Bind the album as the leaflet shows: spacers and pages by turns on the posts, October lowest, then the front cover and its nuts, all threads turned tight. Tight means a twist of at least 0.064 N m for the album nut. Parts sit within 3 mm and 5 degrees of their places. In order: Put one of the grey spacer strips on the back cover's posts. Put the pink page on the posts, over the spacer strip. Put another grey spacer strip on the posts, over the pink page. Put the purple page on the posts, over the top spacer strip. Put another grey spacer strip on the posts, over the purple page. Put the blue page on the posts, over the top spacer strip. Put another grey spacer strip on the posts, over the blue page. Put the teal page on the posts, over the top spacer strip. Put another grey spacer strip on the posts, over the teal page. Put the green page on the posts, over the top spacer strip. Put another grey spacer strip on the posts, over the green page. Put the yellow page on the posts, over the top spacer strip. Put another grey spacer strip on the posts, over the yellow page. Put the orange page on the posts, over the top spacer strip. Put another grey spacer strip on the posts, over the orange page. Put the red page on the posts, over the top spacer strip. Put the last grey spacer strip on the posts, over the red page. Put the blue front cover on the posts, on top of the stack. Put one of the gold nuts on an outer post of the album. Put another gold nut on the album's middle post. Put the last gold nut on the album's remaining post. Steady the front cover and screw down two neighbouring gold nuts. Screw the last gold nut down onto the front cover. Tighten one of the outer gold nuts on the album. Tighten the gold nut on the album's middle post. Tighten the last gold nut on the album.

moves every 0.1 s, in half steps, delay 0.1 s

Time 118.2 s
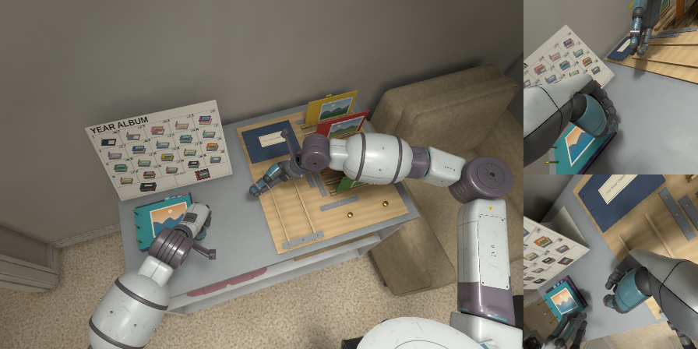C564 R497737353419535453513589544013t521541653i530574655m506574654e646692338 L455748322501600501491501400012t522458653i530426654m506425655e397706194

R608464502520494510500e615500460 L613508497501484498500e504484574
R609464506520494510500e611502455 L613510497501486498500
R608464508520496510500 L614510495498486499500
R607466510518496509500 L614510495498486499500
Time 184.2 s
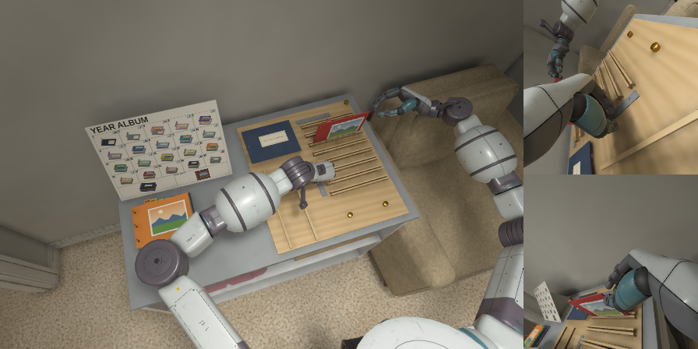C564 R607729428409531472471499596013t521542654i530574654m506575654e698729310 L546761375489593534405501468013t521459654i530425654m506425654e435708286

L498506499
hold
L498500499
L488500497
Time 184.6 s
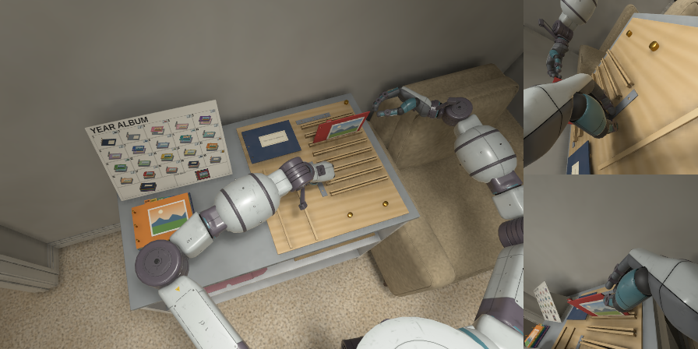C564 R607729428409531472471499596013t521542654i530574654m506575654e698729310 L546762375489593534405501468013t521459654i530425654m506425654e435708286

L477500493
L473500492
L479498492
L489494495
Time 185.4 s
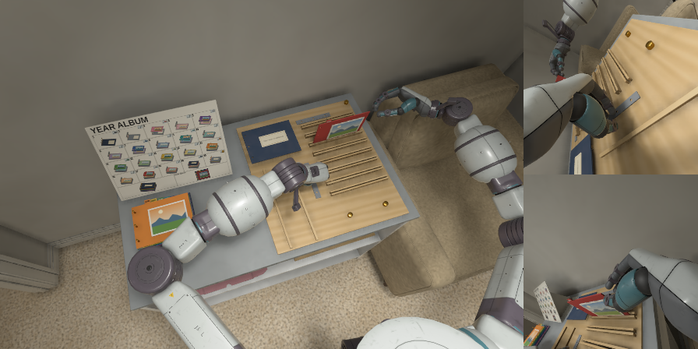C564 R607729428409530472471499596013t521542654i530574654m506575654e698729310 L541760373489593534405501468013t521459654i530425654m506425654e431708282

L510496495487500496500e508490509
L515496492479500494500
L518496488474500490500
L520494487470502489500
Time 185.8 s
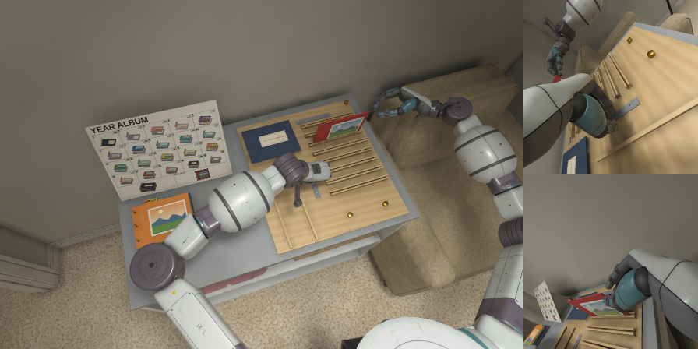C564 R607729428409531472471499596013t521542654i530574654m506575654e698730310 L543759372493597524405501468013t522459654i530425654m506425654e433707284

L520496487469502491500
L517494490475500493500
L512496493481500495500
L508498494487500496500
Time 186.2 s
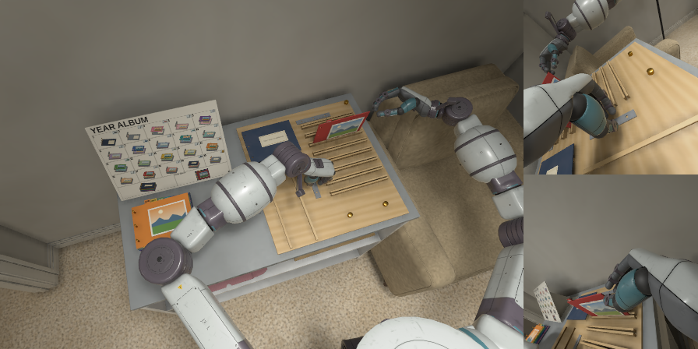C564 R607729428409531472471499596013t521542654i530574654m506575654e698729310 L548758368499600504405501468013t522459654i530425654m506425654e437709288

L505498497491500495500e503498503
L502500499
hold
hold
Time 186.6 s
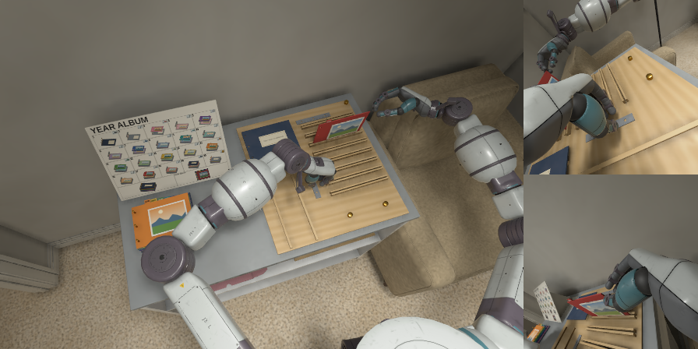C564 R607729428409531472471499596013t521542654i530574654m506575654e698730310 L549758367502600499405501469013t522459654i530425654m506425654e438709289

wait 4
R482504497 L498506499500504500500
R466510496 L498514499500508500500
R457514492 L498520501500508500500
R457514490 L498520501500506500500
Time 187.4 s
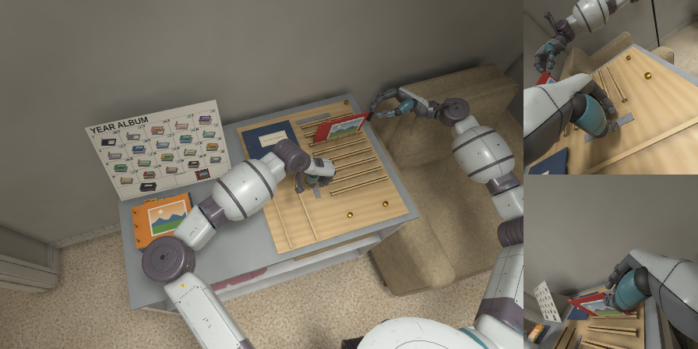C564 R604730428409531472471499596013t521542654i530574654m506575654e698730311 L548759367501600499404501471013t522459654i530425654m506425654e438710289

R465510490 L498518499
R477506491 L500514500
R491504495
hold
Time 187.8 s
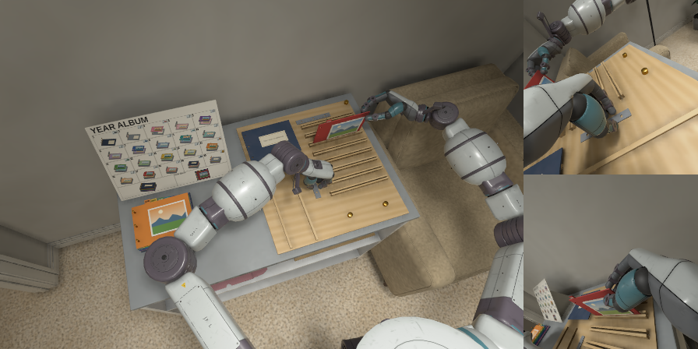C564 R596732426409531472471499596013t521542654i530574654m506575654e697732311 L548763367502600499403501474013t522459654i530425654m506425654e439713289

Lt500499499
hold
Rt500503500m500499501 Lt500497499i500501500m500501500
Rt500506500i500497501m500496501 Lt500496500i500504500m500505500
Rm500495500
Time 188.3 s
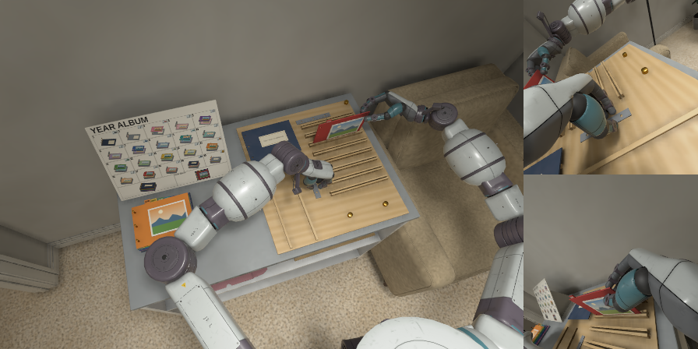C564 R596733426409531472471499596012t521542654i530574654m506575654e697732311 L548763367501600499403501474012t522458653i530425654m506426654e439713289

Rt500506499i500496500m500494499 Lt500497500i500504500m500505500
Rt500505500i500493500m500494500 Lt500496500i500504500m500505500
Rt500500499m500499500 Li500504500m500505500
Rt500501500m500499500 Lt500496500i500505500m500505500
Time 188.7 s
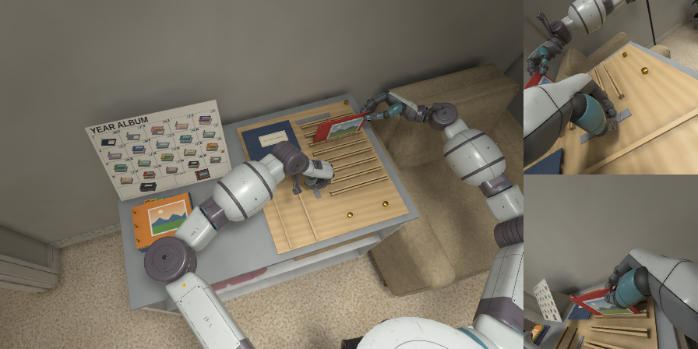C564 R596733426409531472471499596001t521548654i530570655m506570655e697732311 L548763367501600499403501474003t522454653i530430654m506431655e439713289

Rt501510496i500495497m500496497 Lt499500500i500501500m500501499
Rt502520493i500491495m501493497 Lt500495498i500502499m500502498
Rt503526489i499486493m501491495 Lt501491497i500504498m500503498
Rt503524490m501491496 Lt501489496i500505498m500505498
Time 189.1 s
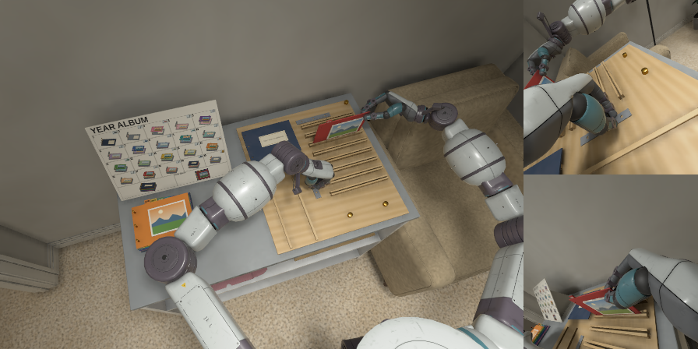C564 R596733425409531472471499596000t521549653i530567654m506569655e697732311 L548763367501600499403501474000t522453653i530434654m506432655e439713289

L500502500
R500500500t503523491
Re502492501
hold
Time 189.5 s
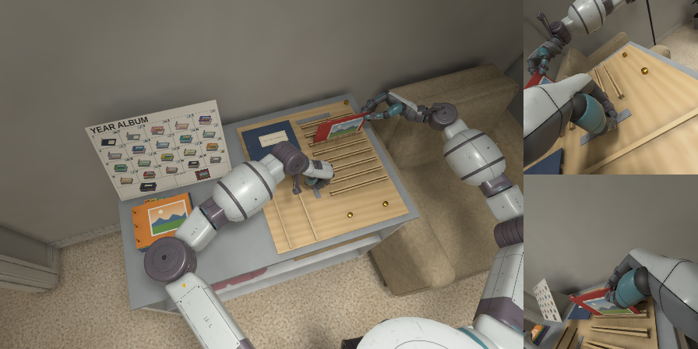C564 R596733426409531473471499596000t521550653i529567654m506568654e697732311 L548763367501600499403501474000t522453653i530435654m505432655e439713289

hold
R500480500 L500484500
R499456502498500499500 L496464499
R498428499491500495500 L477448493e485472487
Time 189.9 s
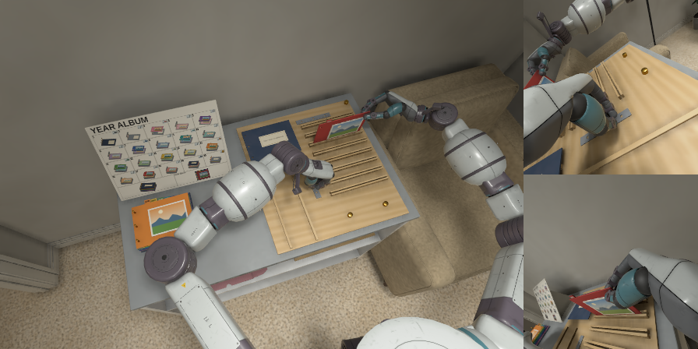C564 R596732426409531472471499596000t521550653i529567654m506568654e697731311 L548762367501600499403501474000t521453653i530435654m505432655e439713289

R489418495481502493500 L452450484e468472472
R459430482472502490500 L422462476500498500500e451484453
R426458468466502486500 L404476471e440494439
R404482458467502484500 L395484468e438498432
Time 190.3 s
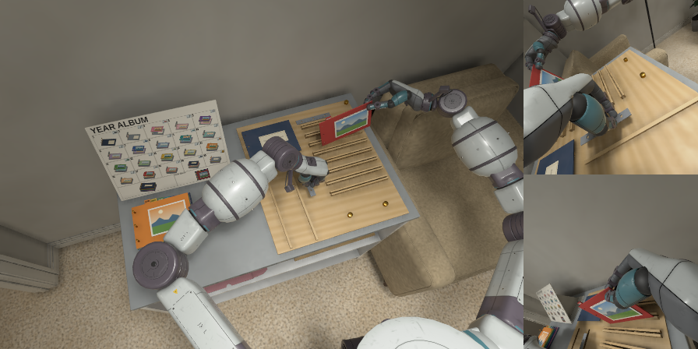C564 R593717424410531469472513595000t521550653i529567654m506568654e697720314 L539752364501600500404501473000t521453653i530435654m505432655e432708284

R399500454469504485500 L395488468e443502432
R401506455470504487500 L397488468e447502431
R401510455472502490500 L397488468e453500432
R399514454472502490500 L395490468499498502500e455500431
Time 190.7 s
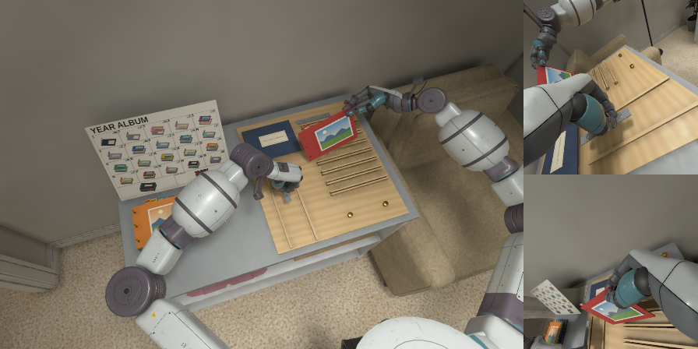C564 R572716414412532464477538590000t521550653i529567654m506568654e692711318 L517749357502600500404502473000t521453653i530435654m505432655e419708269

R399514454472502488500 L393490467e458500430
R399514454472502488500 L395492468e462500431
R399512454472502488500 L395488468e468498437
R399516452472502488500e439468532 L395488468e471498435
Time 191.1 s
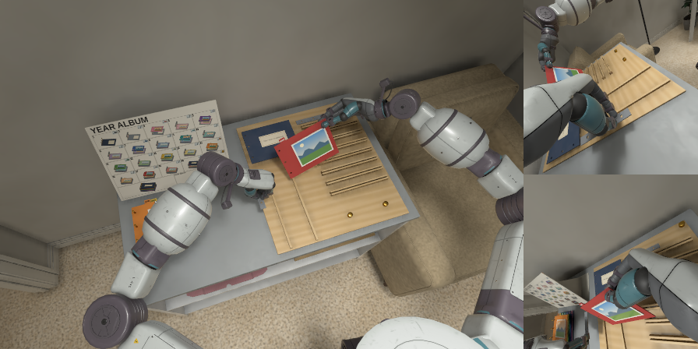C564 R551719405414531459482557580000t521550653i529567654m506568654e683705324 L494747350502600500404502472000t521453653i530435654m505432655e410708253

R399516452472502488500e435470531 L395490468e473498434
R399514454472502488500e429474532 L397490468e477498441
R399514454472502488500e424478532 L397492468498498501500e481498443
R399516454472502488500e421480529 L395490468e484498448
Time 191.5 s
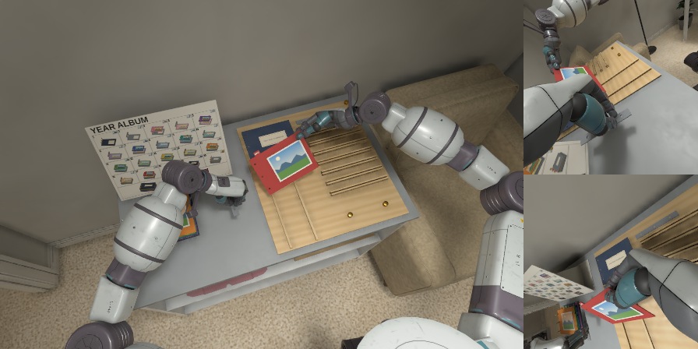C564 R529722394416529454489574567000t521550653i529567654m506568654e669699331 L472745343502600500404502472000t521453653i530435654m505432655e404708238

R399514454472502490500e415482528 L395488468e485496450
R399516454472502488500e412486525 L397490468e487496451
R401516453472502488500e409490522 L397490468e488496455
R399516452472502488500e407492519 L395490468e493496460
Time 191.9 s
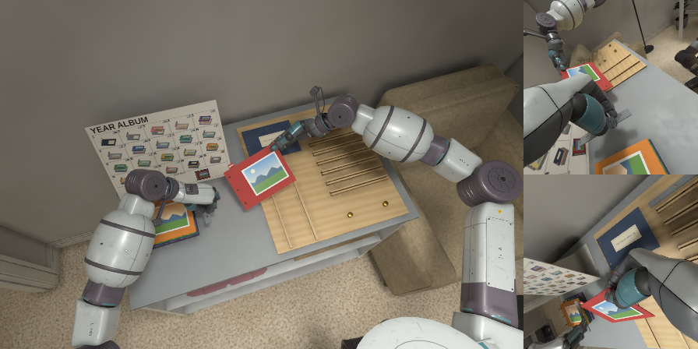C564 R508725385418526450497587550000t521550653i529567654m506568654e651695337 L450742336502600500404502471000t521453653i530435654m505432655e400708227

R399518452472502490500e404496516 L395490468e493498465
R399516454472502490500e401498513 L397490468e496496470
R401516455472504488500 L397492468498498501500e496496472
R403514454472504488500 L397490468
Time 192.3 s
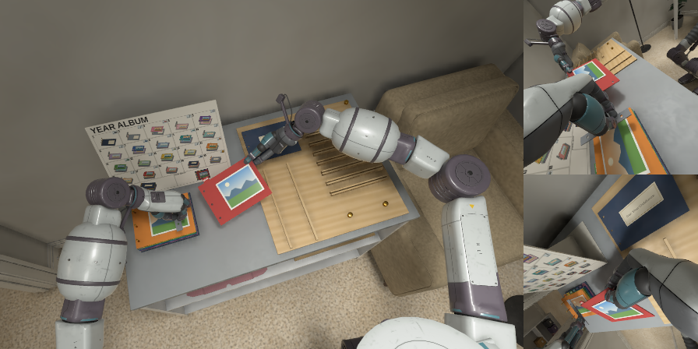C564 R486729374419522446506595531000t521550653i529567654m506568654e631694340 L427740329502600500404502471000t521453653i530435654m505432655e399707218

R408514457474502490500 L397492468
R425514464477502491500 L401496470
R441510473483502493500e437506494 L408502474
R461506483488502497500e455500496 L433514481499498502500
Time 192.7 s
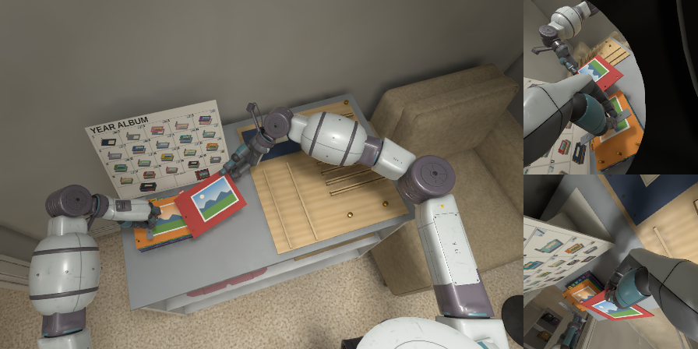C564 R467732365419518444514598512000t521550653i529567654m506568654e610697341 L405739322502600500404502471000t521453653i530435654m505432655e398707214

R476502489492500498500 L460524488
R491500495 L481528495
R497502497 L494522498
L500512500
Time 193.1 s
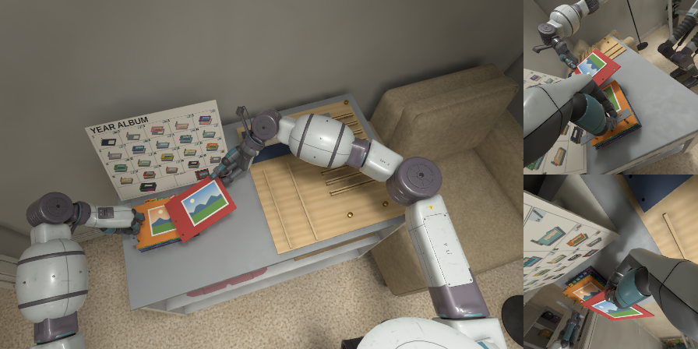C564 R461732363420517443517598506000t521550653i529567654m506568654e603697340 L395743319502600500405502470000t521453653i530435654m505432655e398708212

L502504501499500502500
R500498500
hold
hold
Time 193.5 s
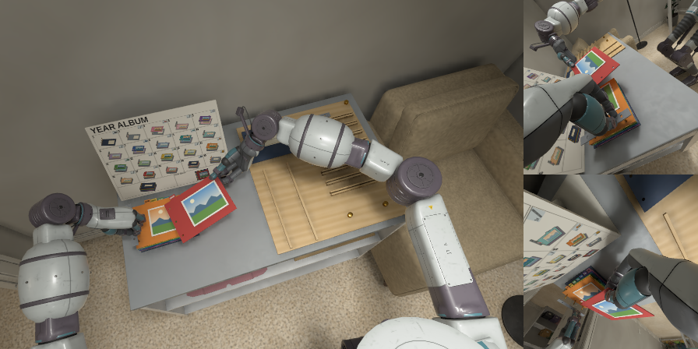C564 R461733363419517443516598506000t521550653i529567654m506568654e603697340 L395744319501600500405501470000t521453653i530435654m505432655e398708212

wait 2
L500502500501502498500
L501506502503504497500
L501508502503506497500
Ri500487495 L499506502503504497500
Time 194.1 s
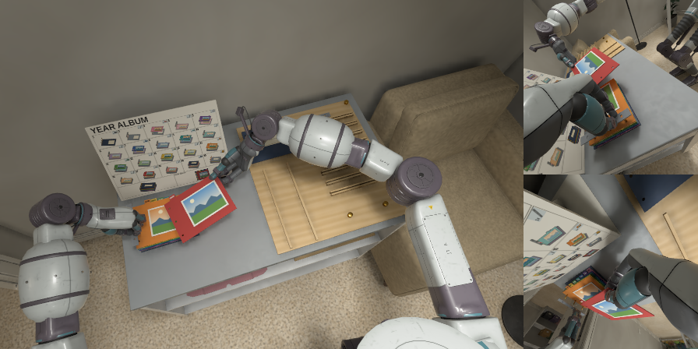C564 R461733363419517443516598506000t521550653i529567654m506568654e603697340 L395745319502600500404502471000t521453653i530435654m505432655e398708212

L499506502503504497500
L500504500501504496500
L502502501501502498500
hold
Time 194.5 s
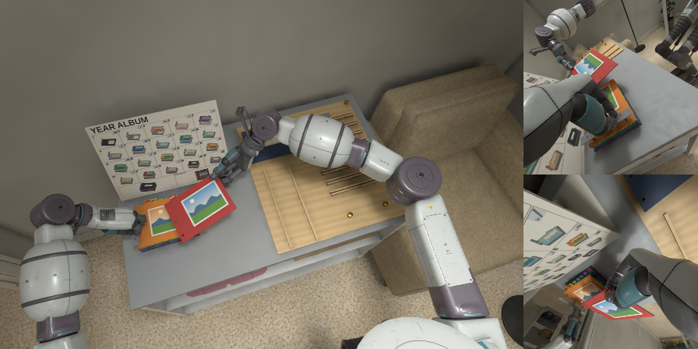C564 R461733363419517443516598506000t521550653i529567654m506568654e603697340 L395746319505600502403505474000t521453653i530435654m505432655e398709213

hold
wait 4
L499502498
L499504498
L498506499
